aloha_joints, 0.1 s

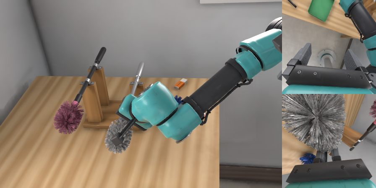R joints -23 78 46 -72 66 -18, 892 -2 929, 51 -52 -69, 77 -9 63, 15. L joints -22 5 126 -43 37 -129, 513 192 1144, 44 -5 -90, 1 -100 6, 94. Camera 730 769 1575, 12 -80 -59, -99 -7 -10
[-0.388, 0.095, 2.201, -0.747, 0.639, -2.244, 1.00, -0.400, 1.361, 0.798, -1.251, 1.146, -0.317, 0.16]

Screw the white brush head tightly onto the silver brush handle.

[-0.388, 0.095, 2.200, -0.746, 0.638, -2.244, 1.00, -0.390, 1.325, 0.928, -1.419, 1.104, -0.107, 0.00]
